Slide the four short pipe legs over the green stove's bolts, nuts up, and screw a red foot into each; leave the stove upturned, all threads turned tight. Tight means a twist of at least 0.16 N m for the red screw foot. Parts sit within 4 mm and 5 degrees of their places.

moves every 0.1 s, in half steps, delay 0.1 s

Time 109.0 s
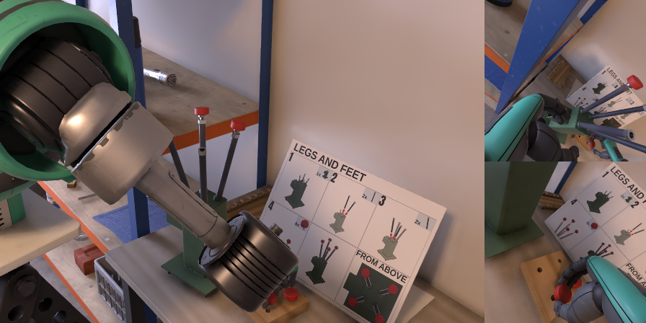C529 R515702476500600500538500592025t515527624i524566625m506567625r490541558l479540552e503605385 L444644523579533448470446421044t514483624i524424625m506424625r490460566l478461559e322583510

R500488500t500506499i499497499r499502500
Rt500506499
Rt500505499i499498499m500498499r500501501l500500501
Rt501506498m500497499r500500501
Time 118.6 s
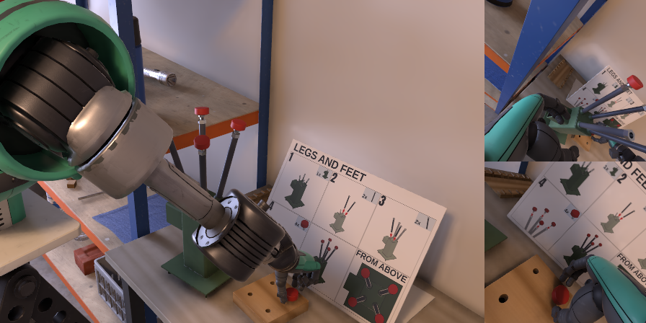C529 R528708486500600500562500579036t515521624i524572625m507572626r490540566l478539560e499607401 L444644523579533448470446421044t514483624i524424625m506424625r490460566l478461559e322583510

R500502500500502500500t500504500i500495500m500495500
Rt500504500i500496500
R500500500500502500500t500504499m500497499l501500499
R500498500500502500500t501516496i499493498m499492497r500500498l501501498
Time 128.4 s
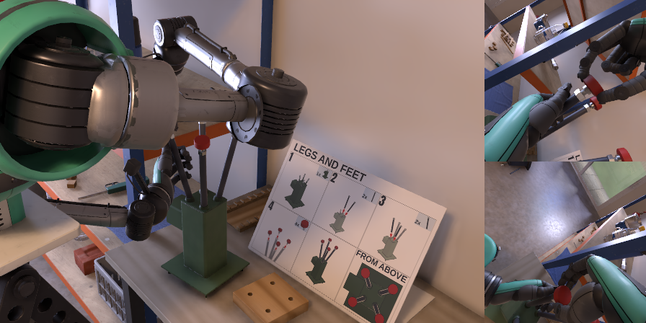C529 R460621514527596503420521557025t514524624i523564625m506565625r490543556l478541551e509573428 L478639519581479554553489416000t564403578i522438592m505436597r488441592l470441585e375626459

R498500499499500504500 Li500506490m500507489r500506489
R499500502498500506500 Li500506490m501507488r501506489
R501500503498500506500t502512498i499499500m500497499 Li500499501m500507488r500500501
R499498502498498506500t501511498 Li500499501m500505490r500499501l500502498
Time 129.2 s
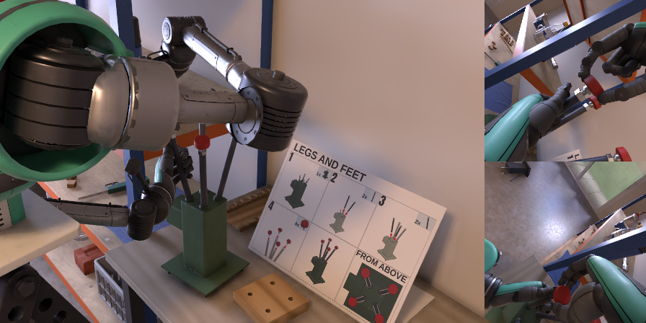C529 R462621515522598501419518556026t515524625i524565625m506565625r490543556l478541551e509574428 L479639520582479554553489416000t564403578i522445582m505450578r488449580l470443583e376626459

Rt501515496i499496499m500495498 L503500503i500502496m500501497l500503497
R497500501499500502500i499495499r499500500 Lm500500497r500501497l500503497
Rm500494498r499501499 Li500502496m500501496r500501497
Rt501515496i500495499l500501499 Lm500501496r500501497
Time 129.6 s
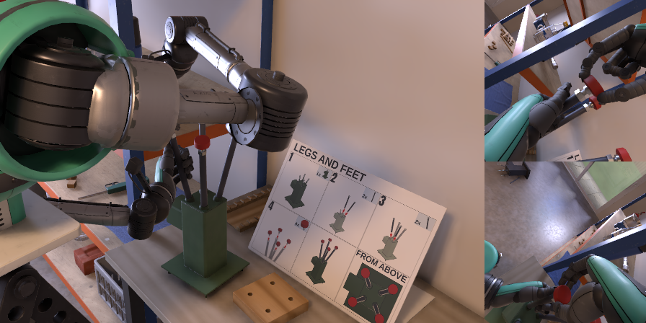C529 R462621515521598500419517556024t515525624i523565625m506565625r490542557l478541552e509574428 L479639520581479554553489416000t564403578i522447581m505451576r488450577l470446580e376626459

Lm500501496r500501497l500501499
Li500501496m500501496r500501497
Rt500514497i499496499 Li500501496m500500496r500501497l501501499
R496500499502506501500t500513497m500495498 L502500501i500501496m500500496r500501497l501501499
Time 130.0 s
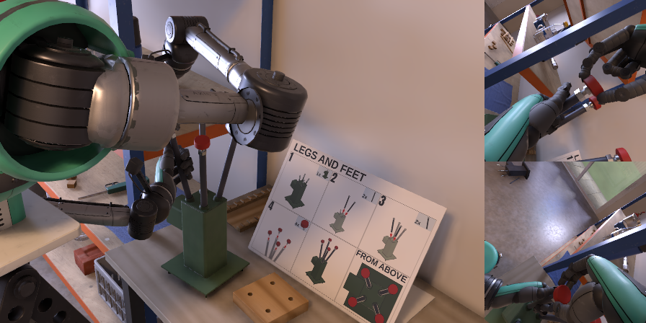C529 R462621515521598500419517556024t515525624i524565625m506565625r489543556l478542551e509574428 L479639520581479554553489416000t564402577i522450578m505453572r488452574l470447579e376626460

R496500499509542499500t500512497i499497499 Li500501496m500500496r500501497
R496500499517584500500t500511498m500496499 Li500501496m500500496r500501497l500501499
R496500499523608501500 Li500501496m500500496r500501497l500501499
R497500501525612502500 Li500501496m500500496r500500497l500501499
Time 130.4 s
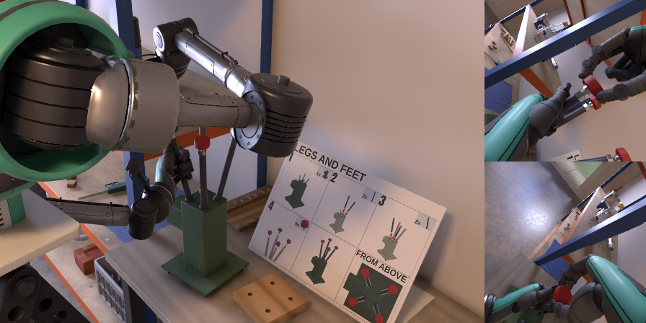C529 R462621515521598499454511588025t513525624i523564625m506566625r489543556l478542551e511575424 L479639520581479554553489416000t563402577i522452574m505454567r488454570l471449577e376626459

R497500501527614502500t503511498i500498500 Lm500500496r500500497l500501498
R497500503527618502500t503509498i500499500m500496499 Li500501496m500499497r500500497
R497502503526620500500t501503500i500499500m500498500e444534553 Lm500499497r500500497l500501498
R497502503524618499500t500499500i500500499m500500499 Li500500496m500499497r500500497
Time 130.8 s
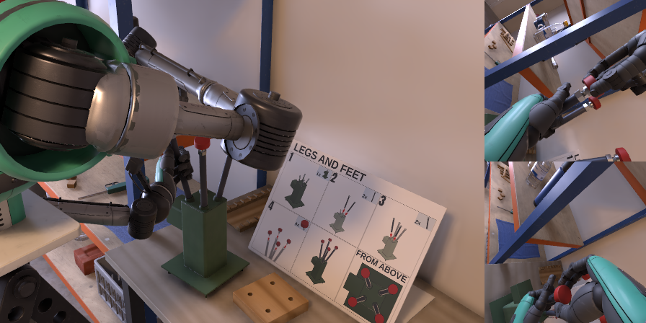C529 R462621515520598500521496598025t513526624i524565625m506566626r489543556l478542551e507581427 L479639520582479554553488416000t563402578i522454571m505454563r488454567l471450576e376626459

R496500500518582499500t500498500i500501500m500501500 Li501500496m500499497r500500497
R496500499509540499500t501498500i500502500m500501500 L502502501500500504500m500499497r499500497l500501498
Rt500497500i500503500m500501500 Li500500496m500499497r499500497
Rt500496500i500504500m500502499 Lm500499497r500500497
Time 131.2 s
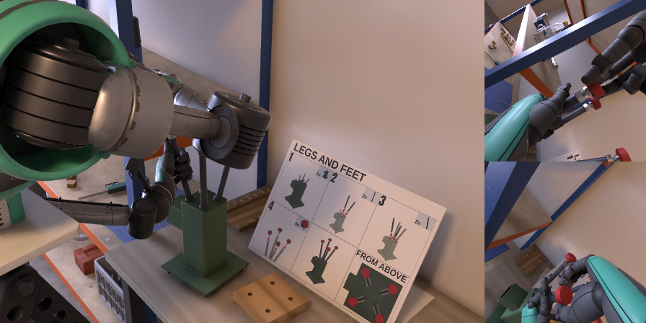C529 R461621515520598501563486576030t513523625i524567625m506570626r489543556l478542551e497585436 L479639520581479554553489416000t563402578i523455567m505453559r488455563l471451574e376626459

Rt500497500i500502500 L500500500i500500497m500499497r500500497l500501498
Rm500501499 Li500500497m500499497
Li500500497m500499497r500500497
R500500500496482499500 Li500500497m500499497l500501498
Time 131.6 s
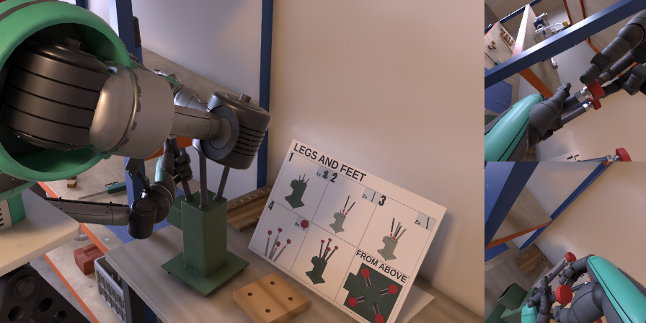C529 R461621515520598500563487576035t513520625i524569625m506571625r489543556l478542551e497585436 L479639520582479554553489416000t563402578i522456564m505454558r488455561l471452573e376626460

R500500500487440499500t501501500i500501501r500499502l500499501e542478470 Li500500497m500499497r500499497
R503500499478402500500i500502501r500498506l501498505 Li500499497m500499497
R503498497476386501500t502501500r500499504l501497505 Li500499497m500499497r500499497l500501498
R503496499476382501500i500501500r501497504l501499504 Li501499497m500499497
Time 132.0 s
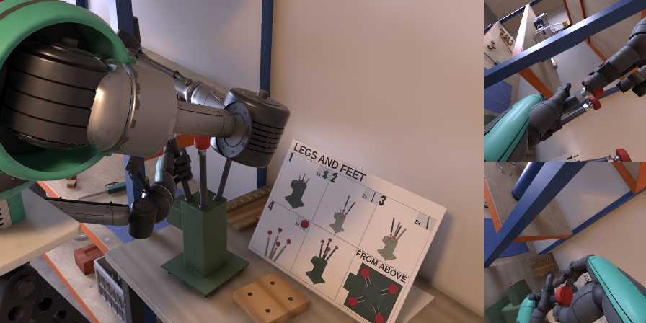C529 R461621515521598499513498599035t514521625i524571626m506571625r490542561l478540555e506580428 L479639520582479554553489416000t564402578i522456561m505454557r488455558l471454572e376626460

R500496500478384502500t501501500i500501500r501498504l500500503 Li501499497
R499496502478386502500r500499504 Li500499497m500499497r500499497l500501498
R500498500478386502500 Li500499497
R500496500478386502500l501500501 Li500499497m500499497
